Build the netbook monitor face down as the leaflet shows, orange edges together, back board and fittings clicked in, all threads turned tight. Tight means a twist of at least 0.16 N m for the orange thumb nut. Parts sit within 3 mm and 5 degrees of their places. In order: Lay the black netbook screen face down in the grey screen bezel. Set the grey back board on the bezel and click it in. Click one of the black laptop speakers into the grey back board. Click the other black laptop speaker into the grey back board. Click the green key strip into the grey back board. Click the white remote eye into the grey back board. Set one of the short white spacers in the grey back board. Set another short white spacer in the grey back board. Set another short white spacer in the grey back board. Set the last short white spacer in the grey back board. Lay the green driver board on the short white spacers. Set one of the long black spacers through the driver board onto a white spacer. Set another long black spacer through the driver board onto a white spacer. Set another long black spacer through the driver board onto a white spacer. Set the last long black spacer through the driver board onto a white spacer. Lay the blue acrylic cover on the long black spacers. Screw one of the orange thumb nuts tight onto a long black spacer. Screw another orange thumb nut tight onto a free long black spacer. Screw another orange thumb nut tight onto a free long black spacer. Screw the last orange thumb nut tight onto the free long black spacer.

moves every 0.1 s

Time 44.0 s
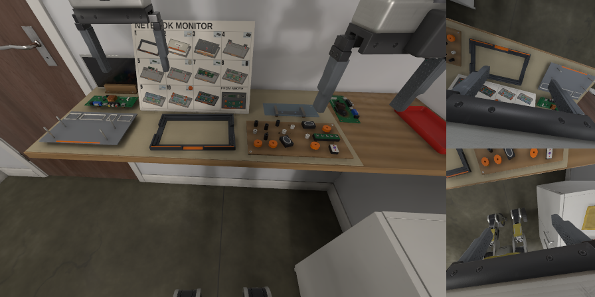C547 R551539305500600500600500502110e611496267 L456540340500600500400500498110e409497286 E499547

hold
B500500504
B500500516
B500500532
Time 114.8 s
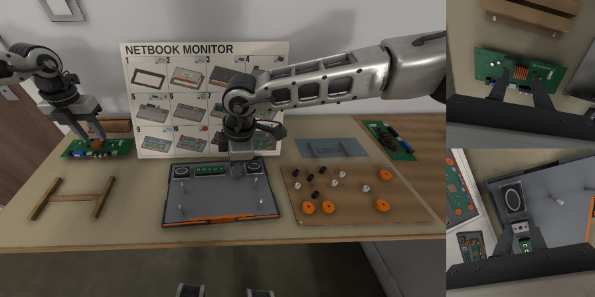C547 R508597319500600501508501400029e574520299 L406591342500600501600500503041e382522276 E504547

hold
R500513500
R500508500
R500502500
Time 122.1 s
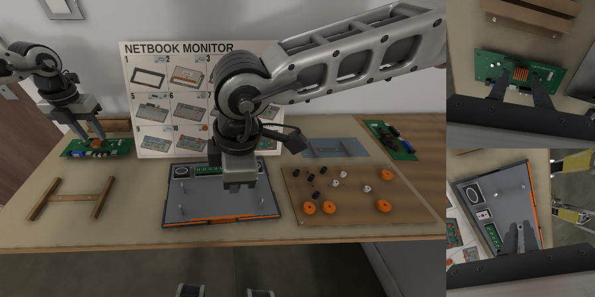C547 R502580295500600500506500400012e572506296 L406591342500600500600500503041e383522275 E504547

R448497486
R450498487500499500500
R460502489
R471505492
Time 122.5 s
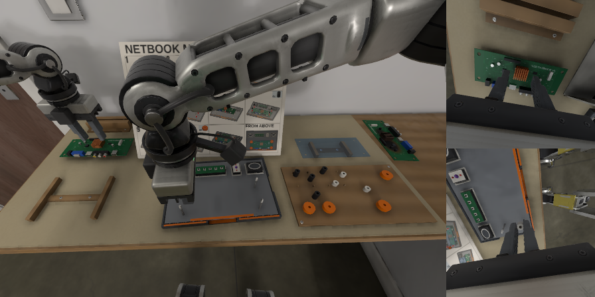C547 R482580289501600500507500400012e551506297 L406591342500600500600500503041e383522275 E504547

R484506496
R494506499
hold
hold
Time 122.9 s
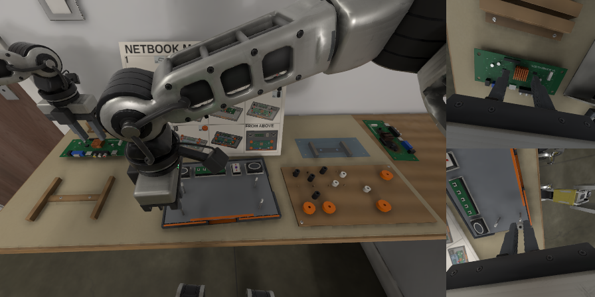C547 R477582288500600500507500400012e546508297 L406591342500600500600500503041e383522275 E504547

R500500500
hold
R500501500
R501503500
R501506500
R501509501
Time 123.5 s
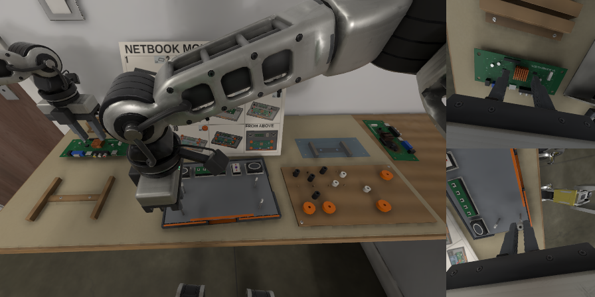C547 R478584288500600500507500400012e546508298 L406591342500600500600500503041e383522275 E504547

R501511500
R500514500
R500518500
R500520500
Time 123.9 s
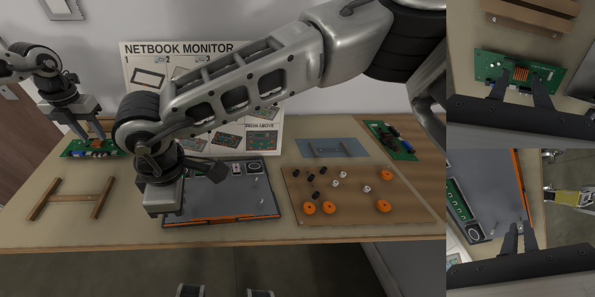C547 R478590288501600500508500400012e545512298 L406591342500600500600500503041e383522275 E504547

R500521500
R500515500
R500509500
hold
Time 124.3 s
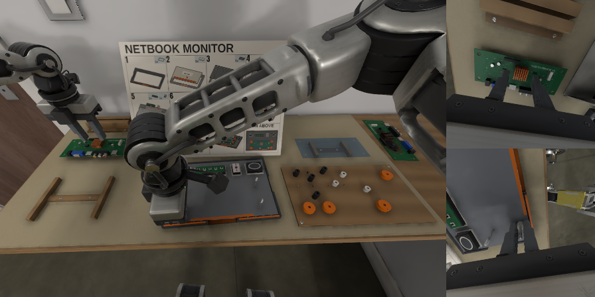C547 R478597288500600500508500400012e544515299 L406591342500600500600500503041e383522275 E504547

hold
hold
R500501500500500500510
hold
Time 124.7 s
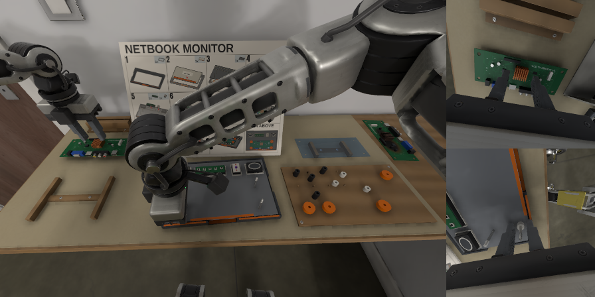C547 R478597288500600500508500400022e544515299 L406591342500600500600500503041e383522275 E504547

hold
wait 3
R500495500500500500497
R501489500500500500497
R503482501
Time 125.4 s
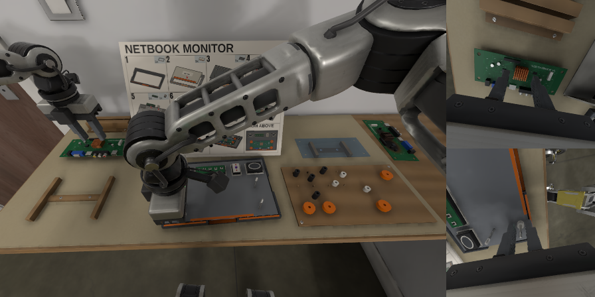C547 R478595288500600500508500400019e544514299 L406591342500600500600500503041e383522275 E504547

R508477502
R519479504
R530485507
R541493509
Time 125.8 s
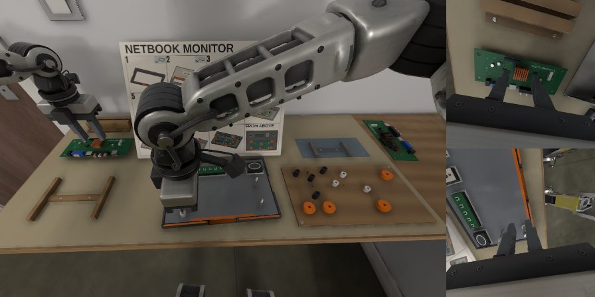C547 R486586290500600500508500400019e554509298 L406591342500600500600500503041e383522275 E504547

R548498511500501500503e548493495
R551500511e550493491
R550500511500501500504e550499489
R551500511e550501485
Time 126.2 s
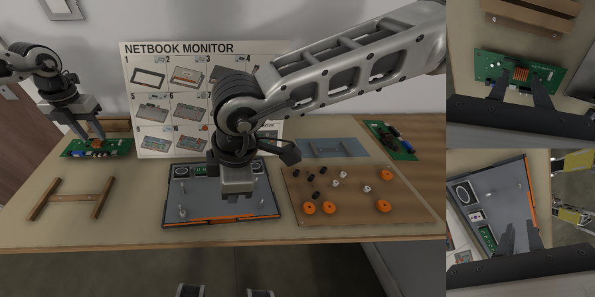C547 R507586295499600500506500400023e575507295 L406591342500600500600500503041e383522275 E504547

R551501511
R551500511
R551500511500501499500
R551500511
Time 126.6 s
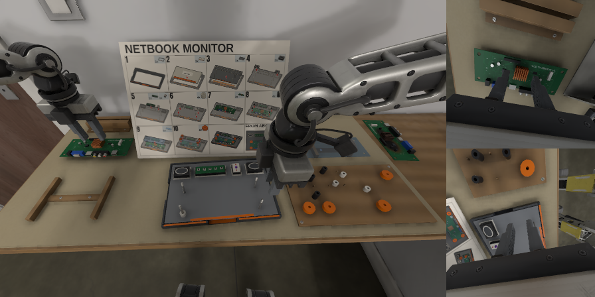C547 R529586300500600500506500400023e597509285 L406591342500600500600500503041e382522275 E504547

R551500511500501500503e538505469
R550500511500501500500
R550500512500501499503
R551500512500501499500
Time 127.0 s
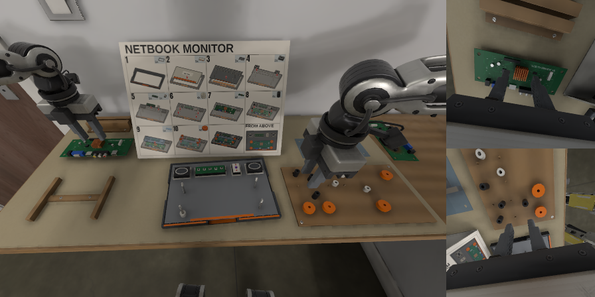C547 R551586304500600500504500400027e613512271 L406591342500600500600500503041e382522275 E504547

R549501511
R542505508
R532508507
R519512505e505503492
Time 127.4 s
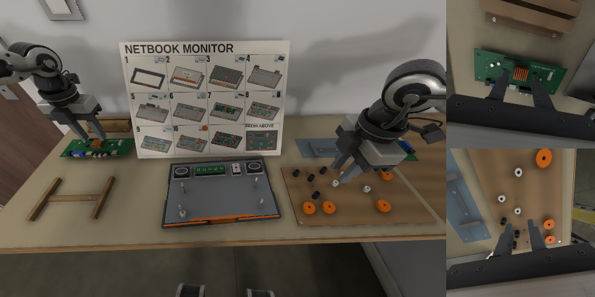C547 R569588308500600500504500400027e621517260 L406591342500600500600500503041e382522275 E504547

R509515502
R502512501
R500508500500501500500
hold
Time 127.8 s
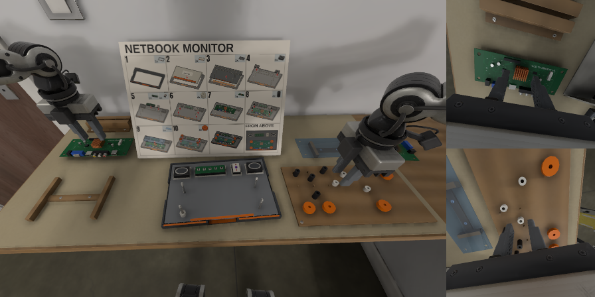C547 R572593309500600500503500400027e621518260 L406591342500600500600500503041e382522275 E504547

R500501500
hold
hold
R500503500
R500507500
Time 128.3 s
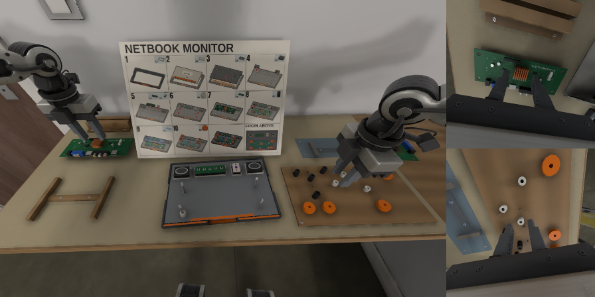C547 R572594309500600500503500400027e621518260 L406591342500600500600500503041e383522275 E504547

R500510500
R500511500
R500509500
R500507500
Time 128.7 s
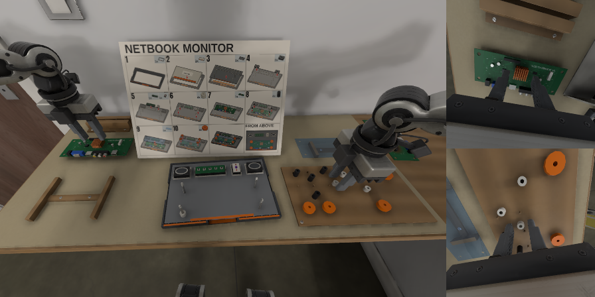C547 R572598309500600500503500400027e621520261 L406591342500600500600500503041e383522275 E504547

hold
hold
R499500500500500500490
hold
